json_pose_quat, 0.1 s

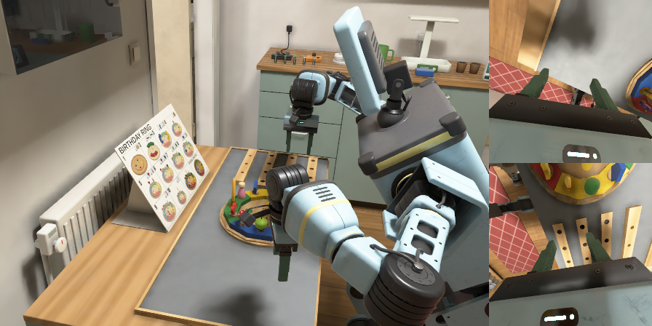R 408 -203 182, 0 1 -100, 100 1 0, 58. L 391 353 150, 0 1 -100, 26 -96 -1, 80. Base. Camera 330 1111 781, 18 -88 -45, -98 -21 3
{"right": {"position": [0.408, -0.203, 0.182], "rotation": [0.003, -0.703, -0.711, -0.004], "gripper": 0.058}, "left": {"position": [0.391, 0.353, 0.150], "rotation": [0.003, -0.991, -0.134, 0.001], "gripper": 0.080}, "base": [0.000, 0.000, 0.000]}

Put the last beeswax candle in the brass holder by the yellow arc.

{"right": {"position": [0.398, -0.261, 0.171], "rotation": [0.003, -0.703, -0.711, -0.003], "gripper": 0.080}, "left": {"rotation": [0.003, -0.991, -0.134, 0.002]}}
